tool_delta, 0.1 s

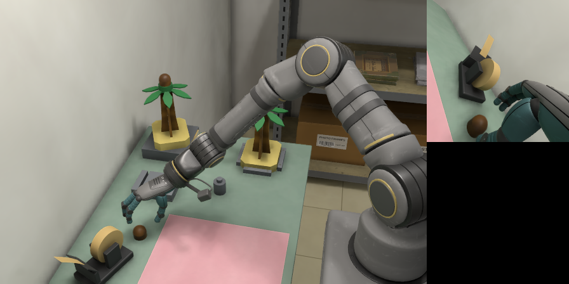R -182 771 767, -30 95 -8, -92 -31 -26, 51, tips 13 7 105, 18 70 105, 3 70 106. Base. Camera 1586, -2 59 81, 100 3 0

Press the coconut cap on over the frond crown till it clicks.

R500499518500500500491t500504500i500495500m500495500
